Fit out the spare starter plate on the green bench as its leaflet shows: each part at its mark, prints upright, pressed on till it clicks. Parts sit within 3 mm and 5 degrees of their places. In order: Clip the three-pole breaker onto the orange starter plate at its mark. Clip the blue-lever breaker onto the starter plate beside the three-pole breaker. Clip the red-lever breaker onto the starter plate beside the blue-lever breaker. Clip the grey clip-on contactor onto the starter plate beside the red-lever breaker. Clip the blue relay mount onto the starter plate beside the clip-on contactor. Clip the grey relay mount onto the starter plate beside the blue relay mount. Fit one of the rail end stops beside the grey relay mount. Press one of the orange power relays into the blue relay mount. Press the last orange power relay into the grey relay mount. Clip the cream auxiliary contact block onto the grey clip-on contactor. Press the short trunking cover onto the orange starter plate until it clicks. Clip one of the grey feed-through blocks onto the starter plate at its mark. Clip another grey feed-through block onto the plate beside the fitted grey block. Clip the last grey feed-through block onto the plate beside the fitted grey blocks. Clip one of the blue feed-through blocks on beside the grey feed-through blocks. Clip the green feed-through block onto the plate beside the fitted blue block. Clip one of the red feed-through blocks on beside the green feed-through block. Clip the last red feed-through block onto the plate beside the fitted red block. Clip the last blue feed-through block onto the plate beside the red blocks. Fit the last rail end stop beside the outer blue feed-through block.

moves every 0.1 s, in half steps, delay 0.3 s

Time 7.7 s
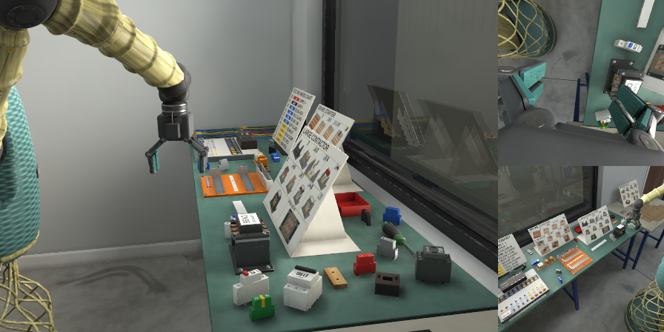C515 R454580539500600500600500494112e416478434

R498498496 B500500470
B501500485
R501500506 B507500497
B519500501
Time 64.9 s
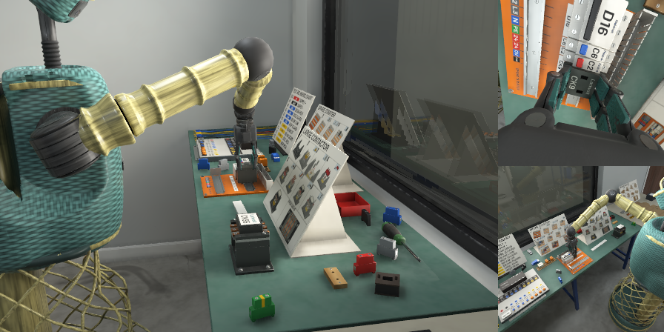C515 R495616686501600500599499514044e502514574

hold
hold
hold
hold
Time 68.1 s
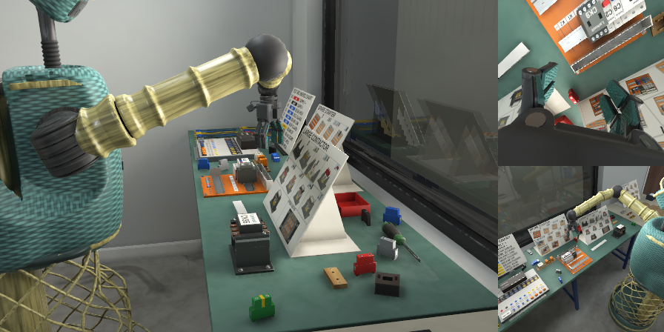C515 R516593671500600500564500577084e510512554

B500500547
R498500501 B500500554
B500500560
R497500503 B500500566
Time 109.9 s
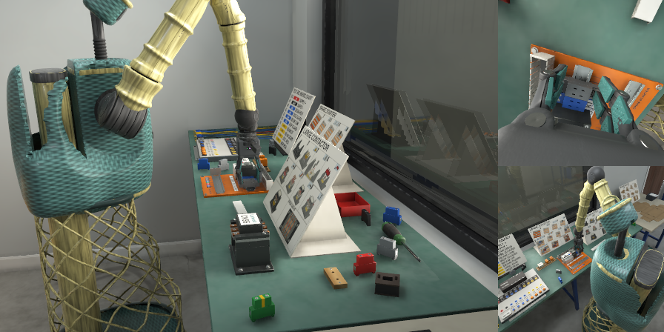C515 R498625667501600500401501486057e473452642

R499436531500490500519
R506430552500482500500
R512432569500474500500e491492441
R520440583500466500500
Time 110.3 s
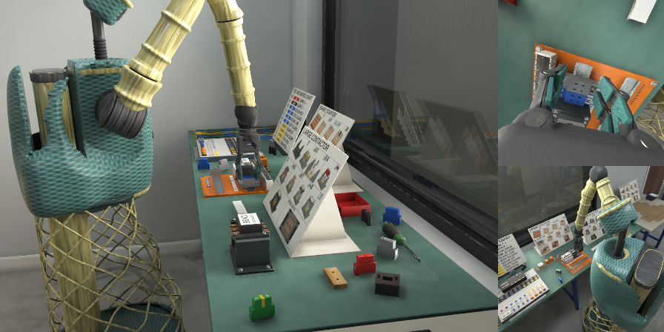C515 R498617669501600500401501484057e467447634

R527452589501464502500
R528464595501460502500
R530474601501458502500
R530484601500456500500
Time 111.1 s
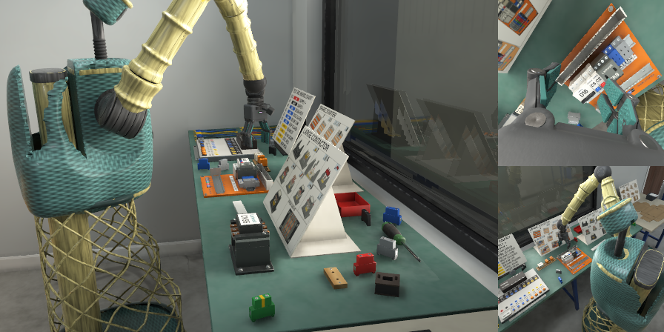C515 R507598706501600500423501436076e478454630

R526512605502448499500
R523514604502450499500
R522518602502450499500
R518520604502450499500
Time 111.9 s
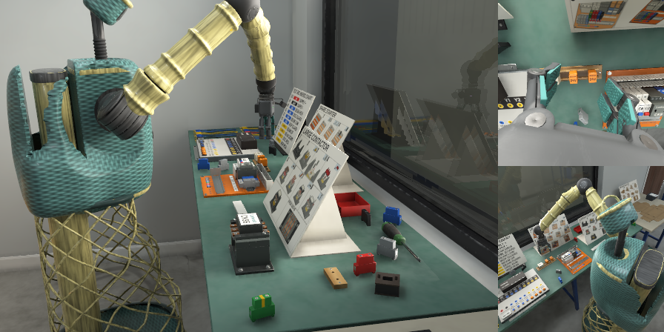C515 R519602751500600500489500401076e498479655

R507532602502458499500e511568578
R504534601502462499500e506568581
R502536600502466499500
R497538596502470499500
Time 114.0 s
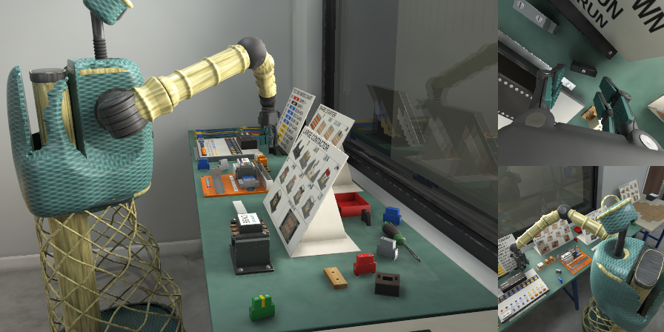C515 R522624799500600500553500415058e502516692

R498506501
hold
hold
R498494501
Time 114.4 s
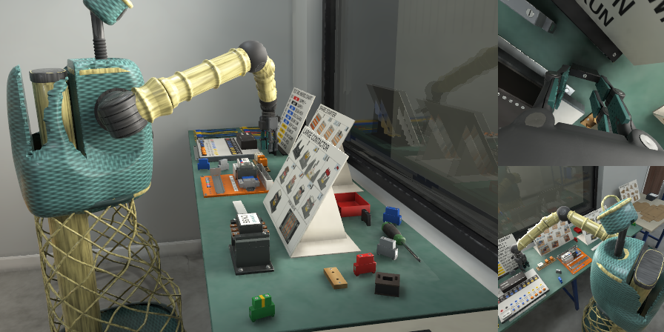C515 R522628799500600500553500415047e502517693

R500482500
R504466494
R509454485
R519446465e506458460
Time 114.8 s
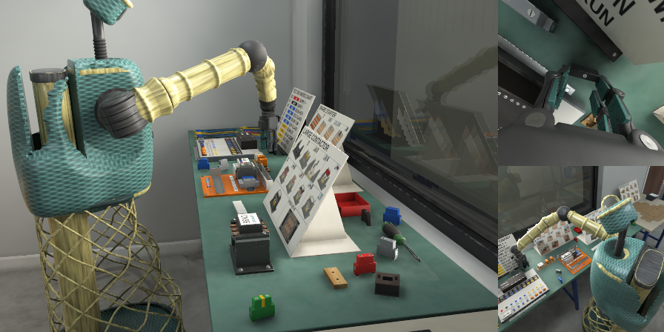C515 R521626799500600499553499415046e502517693

R527444444501498502500e511452442
R527442424501492502500e518450424
R521446411500486500500
R514452406498480501500
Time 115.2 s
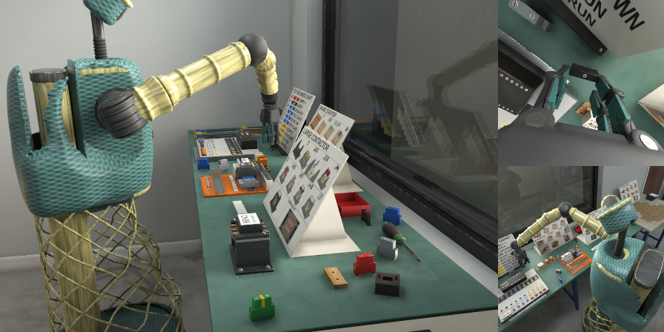C515 R525615792500600500554500416046e504508684

R505460404498474501500
R494468400498472501500
R486472397498470501500
R481476395498468501500
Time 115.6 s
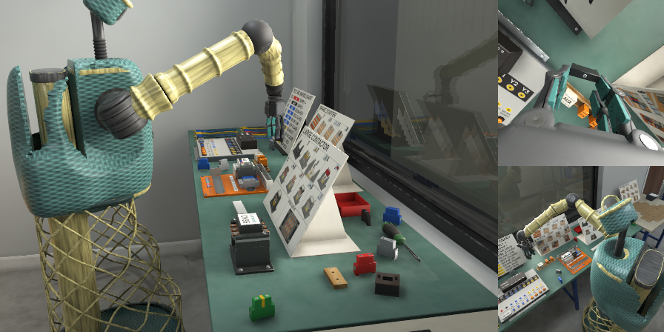C515 R528604769500600501567500426046e508498664

R474482395498466501500
R469488398498466501500
R465490399498464501500
R464492400498464501500
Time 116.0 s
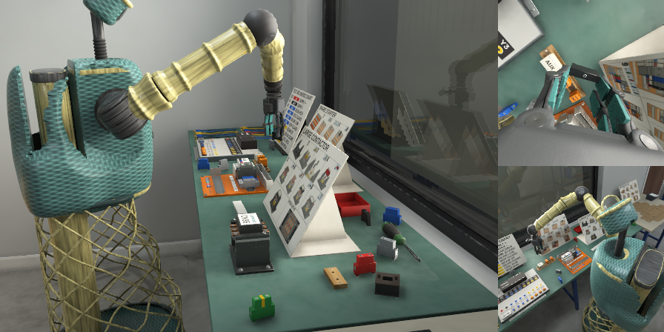C515 R524600750501600501581500442046e510492641

R464494400498464501500e493490402
R461496399498464501500e491494403
R460496402499464503500e489500402
R462498401499466503500e485506399
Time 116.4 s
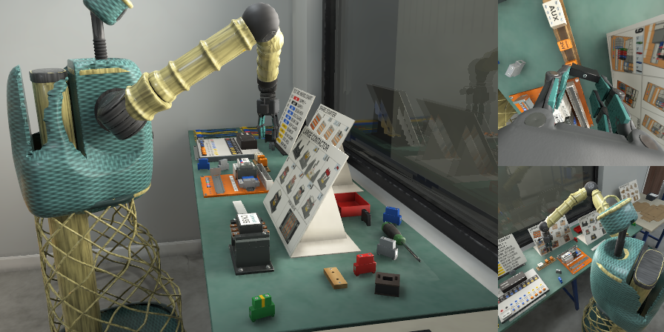C515 R517598728501600501594499465046e509489619

R465500399498468501500e482510398
R466502397498470501500e481516395
R466502397498470501500e476520394
R471504397498474501500e473526392
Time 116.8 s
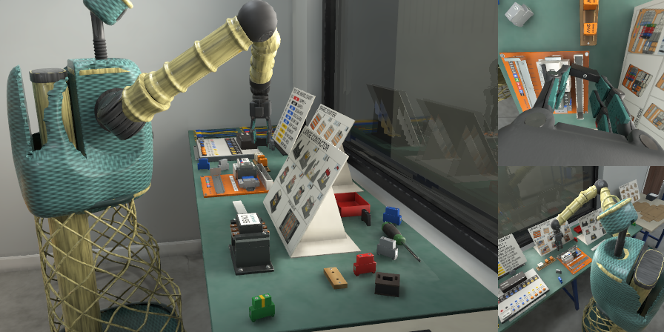C515 R509598706500600501599500490046e506490597

R475508397498478501500
R478516398498484501500
R482524398498488501500
R487538403
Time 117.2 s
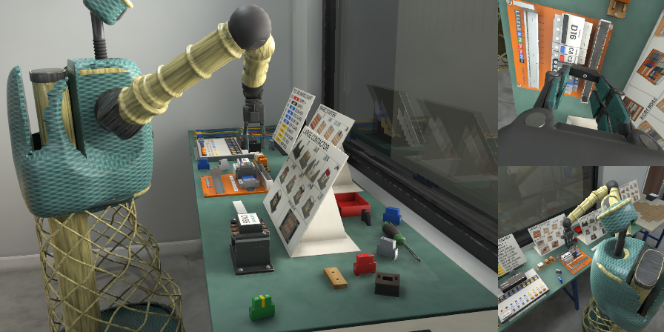C515 R502599684500600501600500509046e499495572

R492552414
R498566437497500499500
R500570461
R500558480
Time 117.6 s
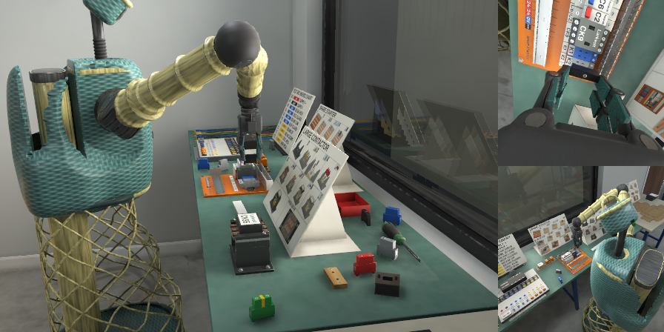C515 R499606663500600501599500514046e492507551

R499536494
R499516498
hold
hold
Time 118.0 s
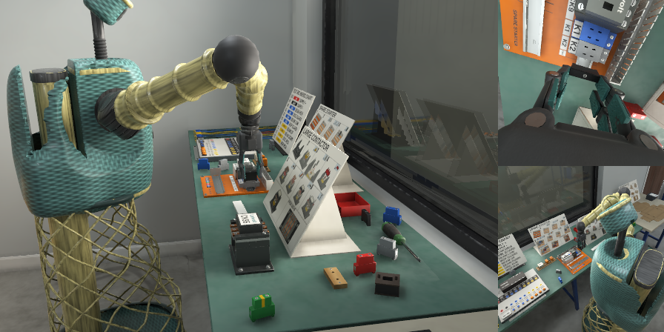C515 R499618658500600500599500514046e492513548

R499500503
hold
hold
hold
R500498500
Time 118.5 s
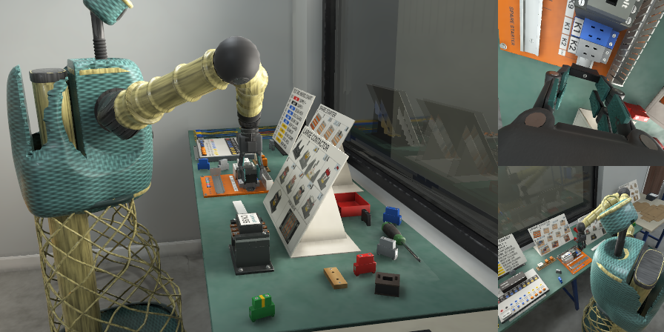C515 R499619658500600500599500514046e493513548

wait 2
R499504507
R497510512e513502514
R498514514
R498516510500502500500
R496516506
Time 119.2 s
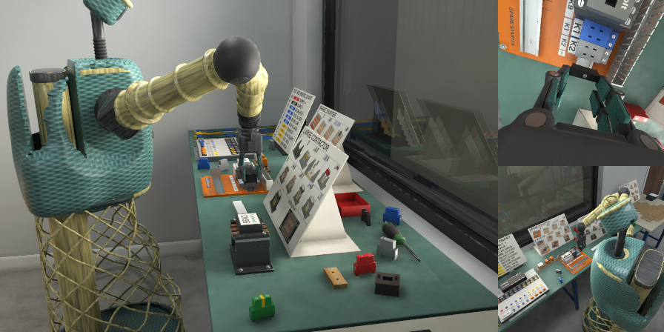C515 R499620658500600500599500514046e494513550

R498514505
R499514503
R501516502
R499518503497500499500
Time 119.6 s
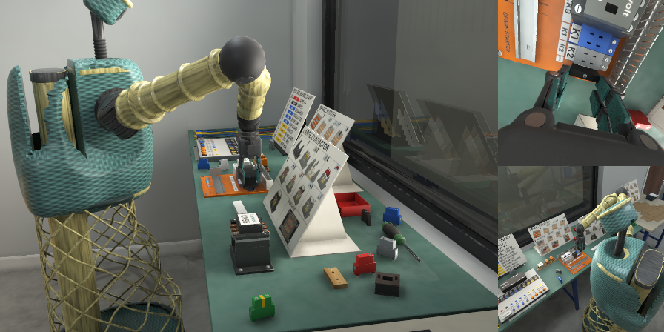C515 R499623660500600500599500514046e497513553

R500522500
R501528497
R501534497496500500500
hold
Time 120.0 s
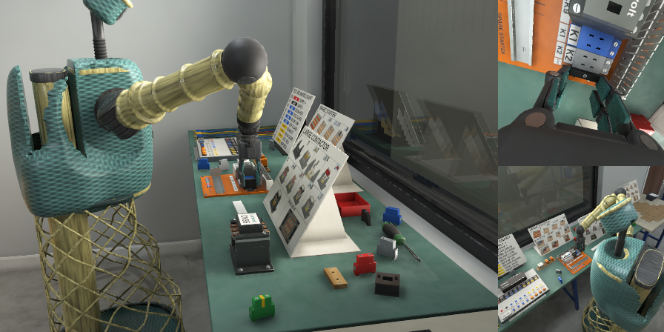C515 R499625661501600499599499514046e498513554

hold
R500520500496500500500
R500508500500500500500
R500500500
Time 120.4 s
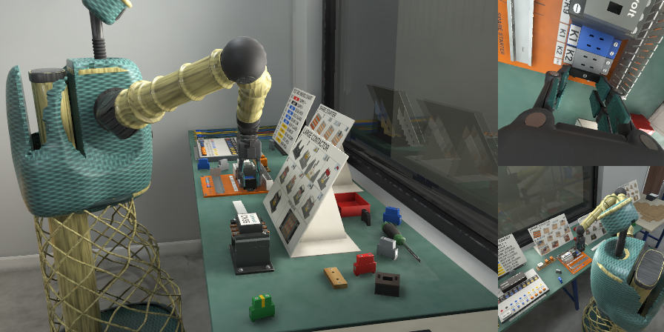C515 R499625661501600500599499514046e497514554

R500496500
R501494502
R500494500
hold
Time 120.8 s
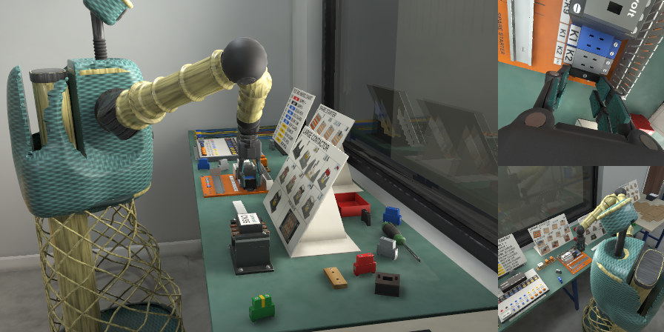C515 R499625661501600501599499514046e497514553

hold
R500494500500500500514
hold
hold
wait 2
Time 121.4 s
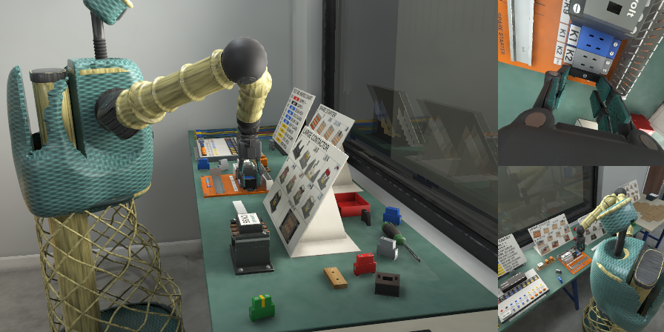C515 R499625661501600501599499514062e497513553

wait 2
R499490503
R499476503
R501462506
R503454516
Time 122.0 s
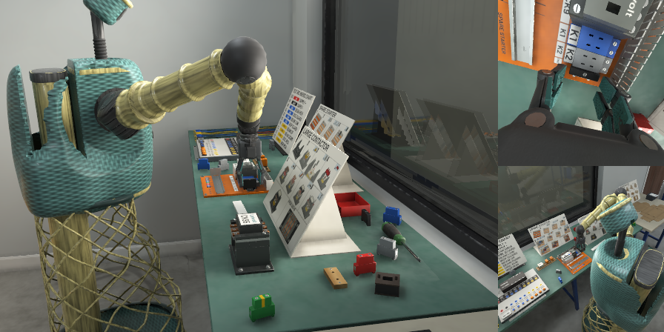C515 R499625661501600501599499514061e497513553

R509448540e506466532
R515446563498500501509e519458557
R518448579e526454576
R518456588e531456587
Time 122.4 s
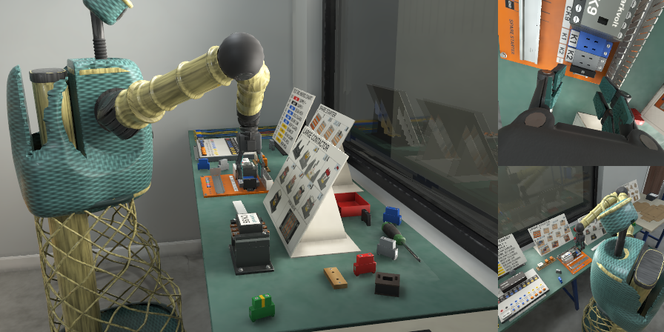C515 R499616663501600501599499514061e496508555

R519468595
R519482599
R519496601
R518506602
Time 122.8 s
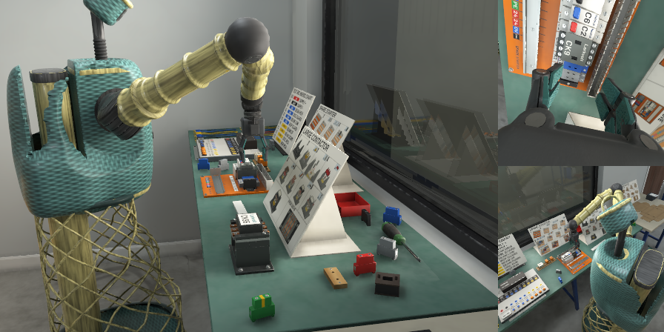C515 R503605681500600500599500514070e502498574

R518514602
R517520600
R518526597502498499500
R517528596
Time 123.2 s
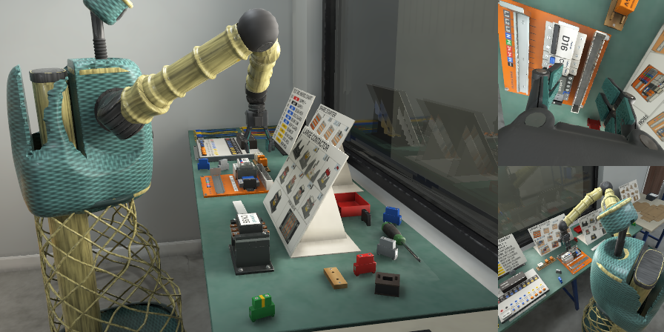C515 R507605703500600499599500514070e509495598

R517530591
R514532579
R509528549
R505522520
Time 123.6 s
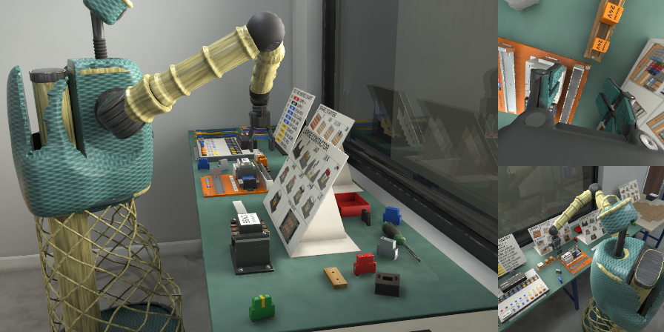C515 R511610724500600500599500515070e514498620

R503512501
R502504499
R500500500500500500500
hold
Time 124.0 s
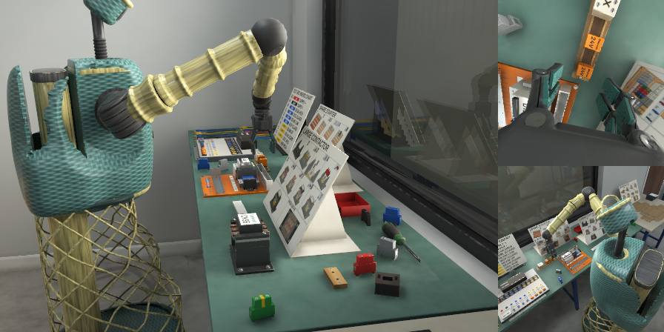C515 R513616733500600500599500515070e516501627

hold
R502500499
hold
hold
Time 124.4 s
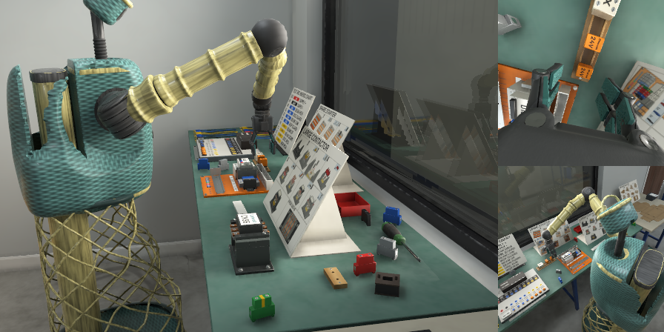C515 R513616733500600500599500515070e516501627

R500500500
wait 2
R500512500500500500477
R502526499
R503536501
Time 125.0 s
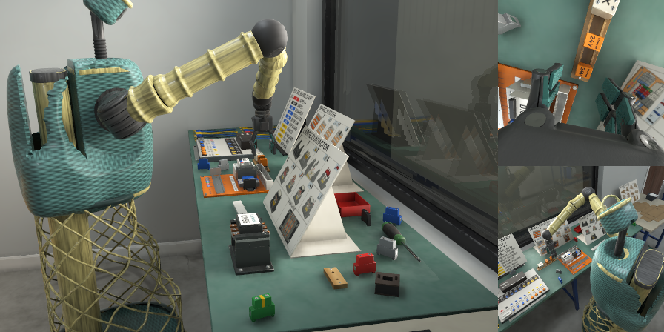C515 R513616733500600500599500515070e516501627

R501540502500500500489
R501534502
R500522500500500500481
R498510501
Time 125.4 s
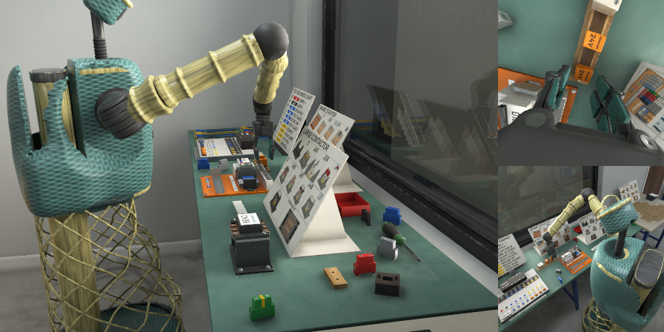C515 R513623733500600500599500515037e517505629

R498506501
hold
hold
R498494501
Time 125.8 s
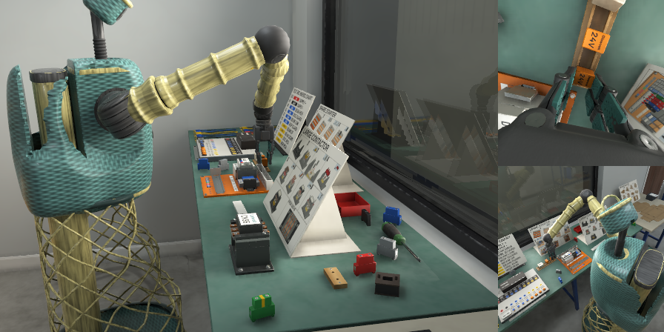C515 R514625733500600500599500514028e518506630

R499478498
R500460496
R499448487
R497442464
R495438441
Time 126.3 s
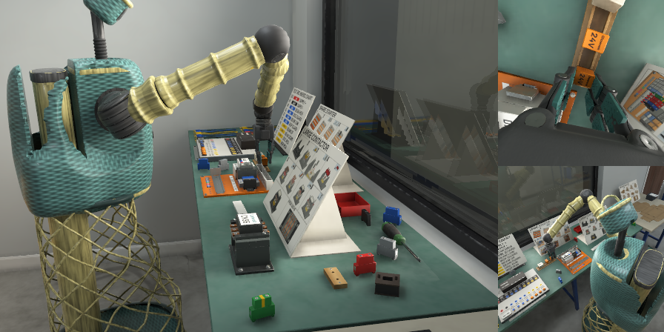C515 R514623733500600500599500515028e517504628

R492438420
R492440409
R491446403
R490454399
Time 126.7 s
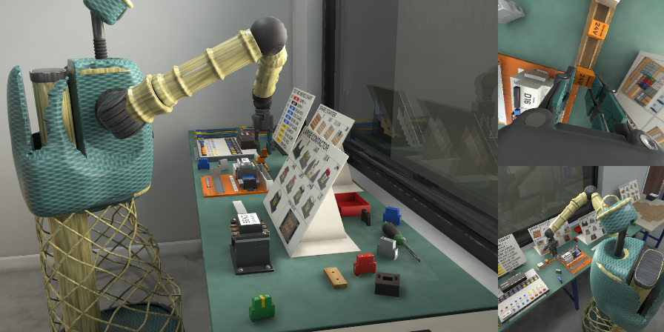C515 R513610723500600500599500515028e513497613

R487464394
R484474393
R481488390498502501500
R477502392
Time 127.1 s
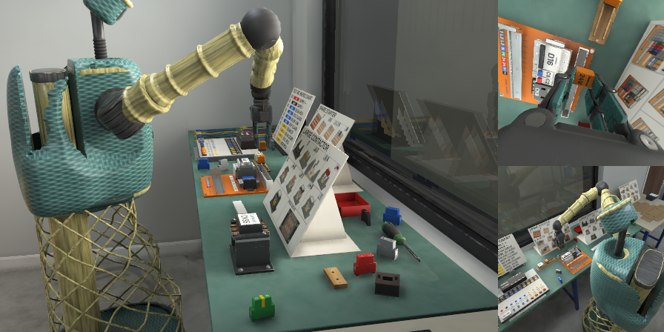C515 R511599702500600501599500515028e506494588

R470524404
R465542422e477544425
R461558456
R460564485
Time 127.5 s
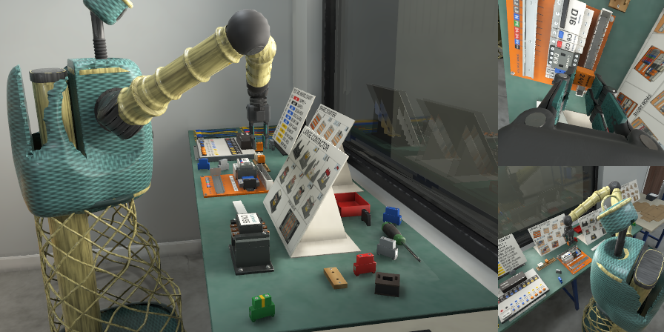C515 R506598679500600501599500514028e497499564

R473552503
R485534507
R494516505
hold
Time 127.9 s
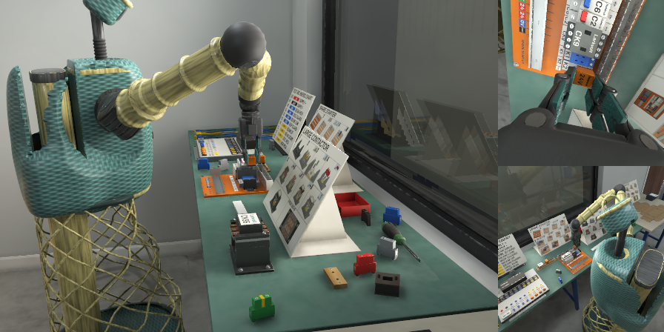C515 R498611671500600500599500514028e498505561

hold
R499498503
hold
hold
